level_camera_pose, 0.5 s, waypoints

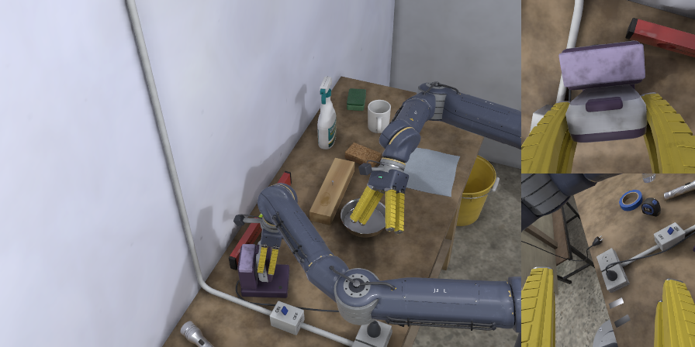R 180 1303 1108, -34 61 -72, -56 48 68, 110. L -107 1474 1166, -19 98 2, 10 0 99, 74. Camera 2478, -6 70 71, 100 9 0
R545826527466561428444548568110 L473868542481598502510500599074

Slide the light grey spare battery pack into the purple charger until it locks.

L471873542480598502510500599059
